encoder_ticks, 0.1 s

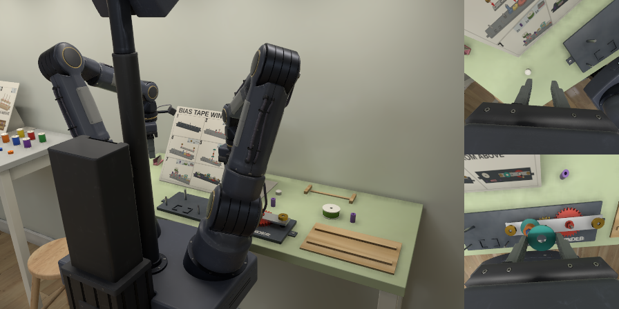R joints -32 16 2 120 -21 57 47, 319 -73 122, 0 0 -100, 0 -100 0, 55. L joints 53 3 50 113 -25 65 -38, 354 298 151, 0 0 -100, -71 -71 0, 36. Torso joints 493. Base. Camera -662 -608 663, 81 46 -37, 48 -87 -2
1686,2233,2075,3415,1811,2696,2588,55,2654,2086,2613,3338,1763,2790,1617,36,493,0,0,2048

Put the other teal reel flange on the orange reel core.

1658,2275,2088,3401,1813,2677,2632,49,2654,2086,2613,3338,1764,2791,1617,36,493,0,0,2048
